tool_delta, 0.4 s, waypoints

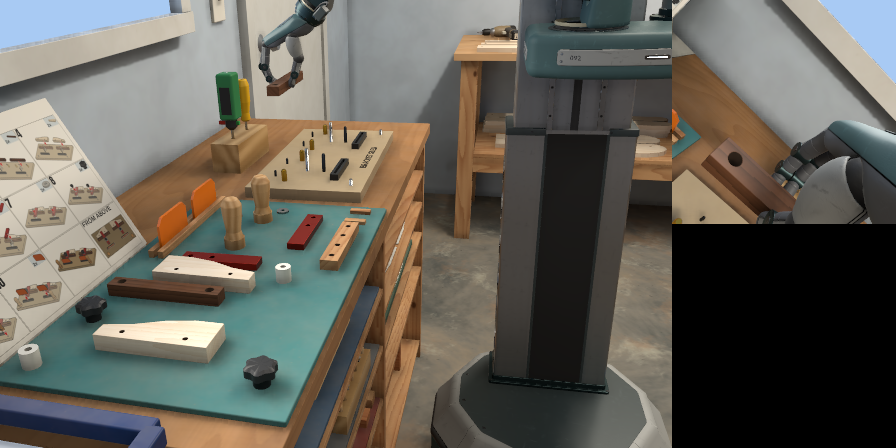R -120 253 1372, -1 100 1, -98 -1 22, 20, tips 15 29 124, 24 64 125, 7 64 125. Base. Camera 1284, -1 39 92, 100 3 0

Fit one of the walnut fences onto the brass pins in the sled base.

R500501604501500500485t503530488i498484495m499486494 B500500500
